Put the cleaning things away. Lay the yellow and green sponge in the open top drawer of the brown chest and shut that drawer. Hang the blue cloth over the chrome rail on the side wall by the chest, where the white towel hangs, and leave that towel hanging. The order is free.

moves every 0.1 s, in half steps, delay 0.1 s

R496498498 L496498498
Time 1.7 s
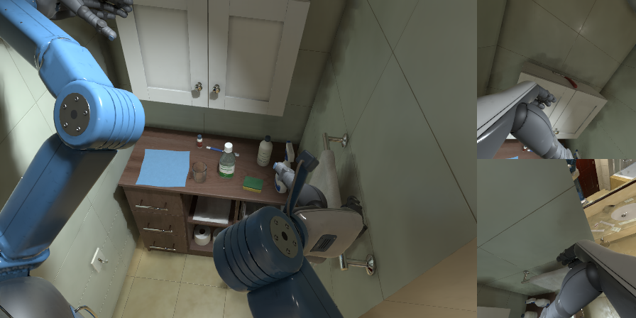C548 R544619334508546588591533475136t521485675i530648677m506649678r482650673l460647646e561635205 L422595452589546502498508400137t521516675i530351677m506351678r482350673l460353646e442592346

R498504497 L496504498
R499518498e502522503 L498518497e504524502
R499536498e502542503 L499536498e505542501
R499548498e502554503 L499548498e504554502
R499548498e501552502 L500548500e505552504
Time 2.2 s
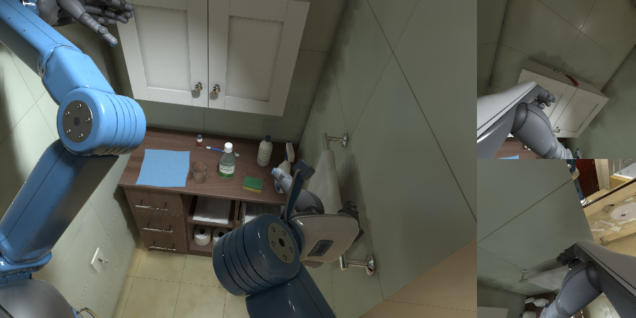C548 R544624334508546588591533474136t521484675i530648677m506649678r482650673l460647646e561638205 L422600452589546502498508400137t521516675i530351677m506351678r482350673l460353646e442595347

R497542499e501548502 L499542498e504550502
R496526498e500536504 L496526498e501538502
hold
hold
hold
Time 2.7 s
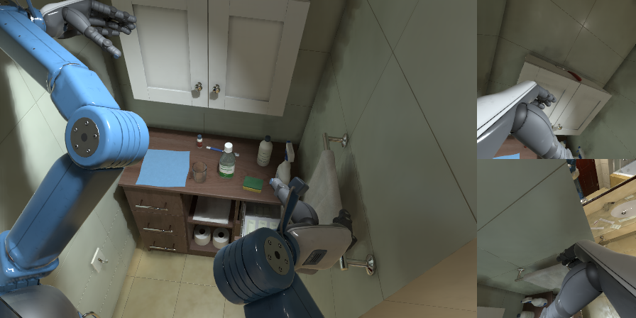C548 R544632334508546588591533474136t521484675i530648677m506649678r482650673l460647646e561648205 L422608453589546502498507400137t521516675i530351677m506351678r482350673l460353646e442605347

hold
hold
L517520497499500503500t500499500i500501500m500501500r500501500l500501501e535538519
L535542495501500506500t500496501i500504501m500505500r500505500l500503502e565576533
L556566496502502511500t500492501i500508501m500508500r500508500l500506503e587612543
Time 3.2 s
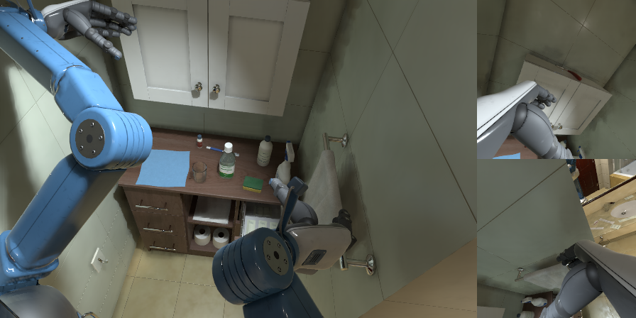C548 R544632334508546588591533474136t521484675i530648677m506649678r482650673l460647646e561648205 L422609452589546502498508400137t521515675i530352677m506351678r482350673l460353646e443606347

L565576496503504512500t500490501i500510501m500510500r500510500l500507504e589630547
L570584495501504513500t500489500i500510500m500511500r500511500l500508504e586644546
L569584494500504512500t500490500i500510500m500511500r500511500l500506503e576650541
L566584493500504512500t500490500i500510500m500511500r500511500l501508503e564654536
L566584493503504512500t500489500i500510500m500511500r500511500l501509503e555660530
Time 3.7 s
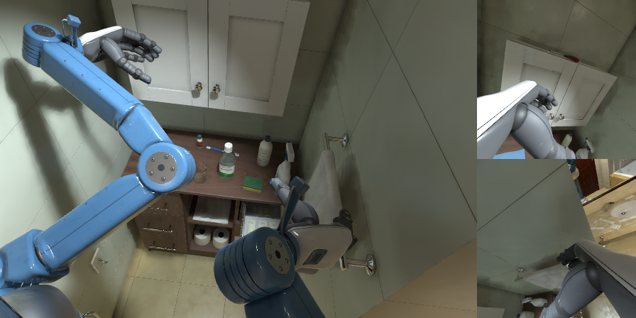C548 R544632334508546588591533474136t521484675i530648677m506649678r482650673l460647646e561647205 L440630451582557503497510401111t522500676i530368678m506368678r482367673l461365652e464638357

L567584495503504512500t500494500i500509500m500505500r500505500l500507502e543662528
L570586495500506512500t500495500i500504500m500505500r500505500l500505501e532666525
L570588495500506512500t500499500i500499500m500501500r500503500e522664517
Re502506503 L570590495500504512500t500493500i500502500m500503500e513660506
L570590495503504512500t500499500i500501500e506660499
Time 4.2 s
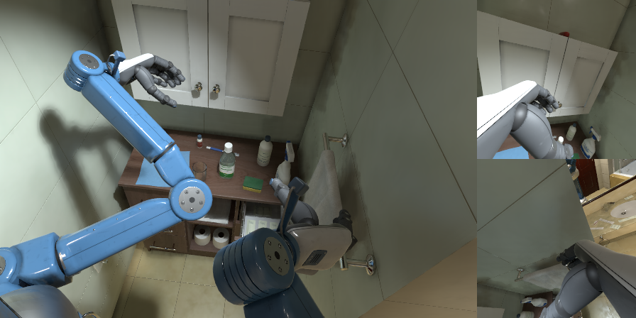C548 R544632334508546588591533474136t521484675i530648677m506649678r482650673l460647646e561647205 L457652450575567503493511401093t522491677i530376678m506376678r482377673l461375655e475677363

L570590495501504513500t500497500i500501500m500501500e495656499
L570590495501504513500t500501500i500501500m500501500e480658502
L570590495501504513500e465658507
L569592498503504512500e455654506
L569590498502504511500e445644505
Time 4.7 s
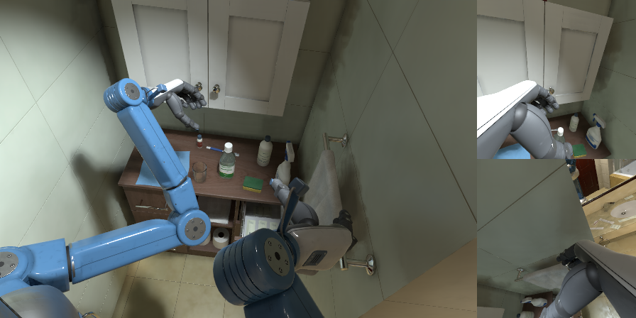C548 R544632334508546588591533474136t521484675i530648677m506649678r482650673l460647646e561648205 L475675449565576503490513401088t522488677i530379678m506378678r482378673l461375655e472716364

L569590498502504511500e435636509
L571590497501504513500e425626515
L571592497501504513500e418614519
L571590497503504512500e413600522
L571590497503504512500e409586527
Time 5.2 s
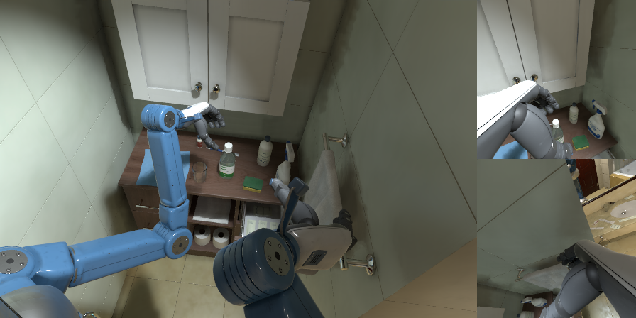C548 R544632334508546588591533474136t521484675i530648677m506649678r482650673l460647646e561647205 L493698448554584504486513402088t522488677i530379678m506378678r482378673l461375655e455748367

L571590497503502512500e409570534
L571590497501502513500e410554540
L571590497503504512500e412540544
L570590500503504512500e415524549
L567594502502504511500e422512552
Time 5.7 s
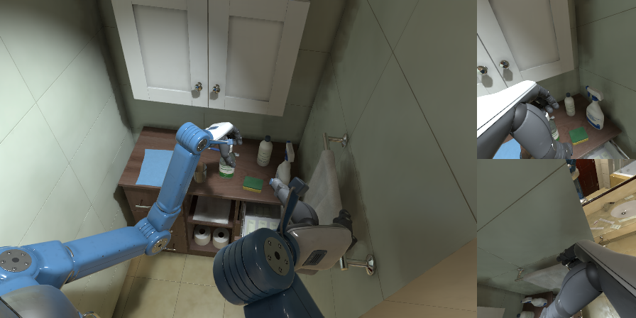C548 R544632334508546588591533474136t521484675i530648677m506649678r482650673l460647646e561647205 L511722448541591505482514403088t522488677i530379678m506378678r482378673l461375655e433764377

L562596507502502511500e445506536
L560598510502502511500e464504522
L558598514501502509500e483506503
L554598519502502508500
L548600525503502505500
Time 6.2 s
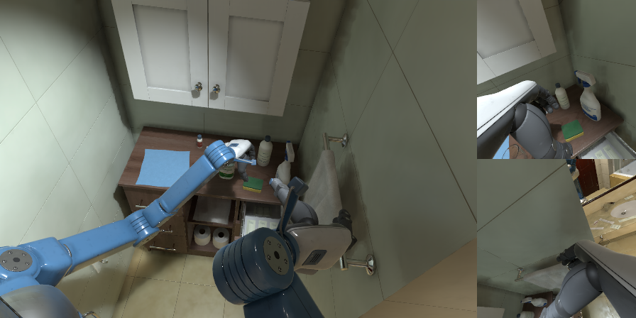C548 R544632334508546588591533474136t521484675i530648677m506649678r482650673l460647646e561647205 L525744450531595506479513403088t522488677i530379678m506378678r482378673l461375655e421765385

L544602530503502505500
L537602531
L532598534503500501500
L522586533
L515566528
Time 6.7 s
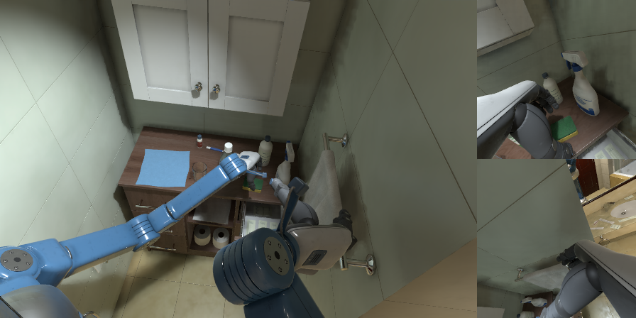C548 R544632334508546588591533474136t521484675i530648677m506649678r482650673l460647646e561647205 L536770457526596505477512403088t522488677i530379678m506378678r482378673l461375655e422768382

L507540519
hold
L497500502
hold
hold
